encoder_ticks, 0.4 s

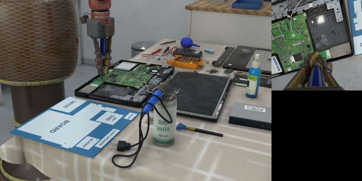R joints 46 45 2 129 0 4 -8, 324 -304 64, 0 0 -100, -61 -79 0, 11. Torso joints 258. Base. Camera 416 -1443 457, 2 92 -39, 100 -2 1
2572,2556,2070,3519,2051,2092,1953,11,258,0,0,2048

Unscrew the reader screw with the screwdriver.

2569,2556,2073,3515,2041,2095,1486,1,258,0,0,2048
